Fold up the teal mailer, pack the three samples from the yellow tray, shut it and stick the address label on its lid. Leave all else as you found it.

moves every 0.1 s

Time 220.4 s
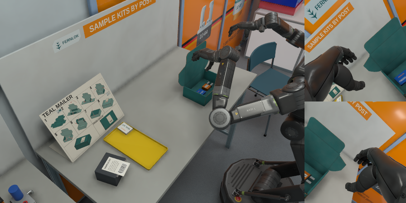C542 R628697617467593518420463546067t515506624i521588625m504588625r488589622l473590609e726703623 L566698548478593530555537425067t515494625i521412625m504412626r487412622l473411609e573710454

hold
hold
B495501502
B485502505
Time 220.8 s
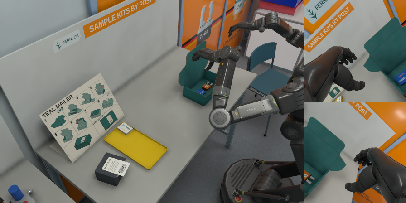C542 R628698617467593518419463546067t515506624i521588625m504588625r488589622l473590609e726703623 L566698547478593530555537425067t515494625i521412625m504412626r487412622l473411609e574710454

L502498497501500500500 B474504509
B464506513
B455507517
B446508519
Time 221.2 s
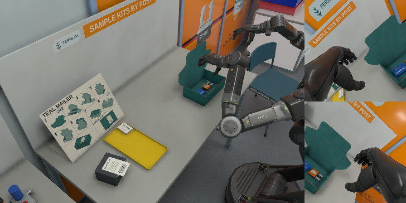C542 R633697604466593517418463543067t515506624i521588625m504588625r488589622l473590609e731703613 L574697532477593530558538428067t515494625i521412625m504412626r487412622l473411609e584710439

B439509522
B436509523
B434509524
B433509524
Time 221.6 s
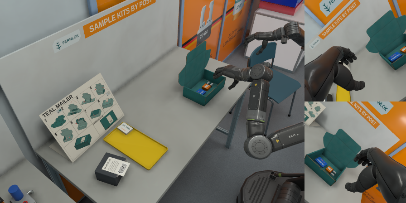C542 R644697580465593514415463538067t515506624i521588625m504588625r488589622l473590609e741703596 L589697504475593528562538432067t515494625i521412625m504412626r487412622l473411609e606710412

B433510524
B436509523
B441508522
B447507520
